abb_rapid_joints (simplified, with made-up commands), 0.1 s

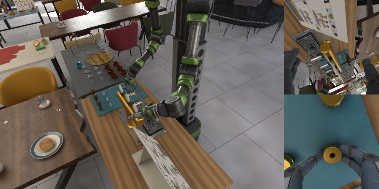R joints -15 -19 92 -36 -51 -115, 354 -194 9, -3 1 -100, -84 54 3, 31, tips 0 -24 146, 12 24 147, -12 24 147. L joints 34 22 83 65 -91 133, 583 360 293, 7 -54 -84, 83 -44 35, 126, tips 0 75 146, 12 -74 147, -12 -74 147. Torso joints 755. Base. Camera 893 893 1003, -39 -65 -66, -82 57 -8
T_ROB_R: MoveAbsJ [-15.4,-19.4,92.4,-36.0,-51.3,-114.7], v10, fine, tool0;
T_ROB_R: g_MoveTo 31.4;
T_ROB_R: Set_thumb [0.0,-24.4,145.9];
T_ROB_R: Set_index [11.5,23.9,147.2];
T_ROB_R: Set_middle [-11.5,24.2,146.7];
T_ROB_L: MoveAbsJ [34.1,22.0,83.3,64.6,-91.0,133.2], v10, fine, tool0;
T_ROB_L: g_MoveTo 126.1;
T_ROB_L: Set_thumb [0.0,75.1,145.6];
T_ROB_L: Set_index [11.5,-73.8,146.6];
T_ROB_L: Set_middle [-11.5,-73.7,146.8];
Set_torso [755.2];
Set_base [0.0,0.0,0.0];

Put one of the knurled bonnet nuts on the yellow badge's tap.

T_ROB_R: g_MoveTo 14.5;
T_ROB_R: Set_thumb [0.0,-10.4,140.9];
T_ROB_R: Set_index [11.5,12.9,143.2];
T_ROB_R: Set_middle [-11.5,13.2,143.7];
T_ROB_L: Set_thumb [0.0,75.3,145.1];
T_ROB_L: Set_index [11.5,-73.8,146.5];
T_ROB_L: Set_middle [-11.5,-74.5,146.8];
Set_base [-0.1,0.0,0.0];
